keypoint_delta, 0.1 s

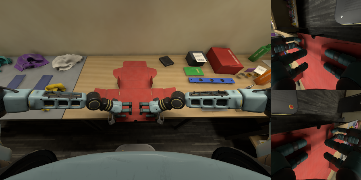R 39 558 209, -71 71 -1, -71 -71 -1, 37, tips 19 -27 111, 19 27 111, -19 27 111, -19 -27 111. L -36 557 210, 71 71 1, -71 71 -1, 36, tips 19 26 111, 19 -26 110, -19 -26 110, -19 26 111. Base. Head -1 56. Camera 585, 0 83 55, 100 0 0

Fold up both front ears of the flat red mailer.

R500501500499499500499499500t500500500i500500500m500500500r500499500 L500500500500500499500500499t500501500i500500500m500500500 B500500500
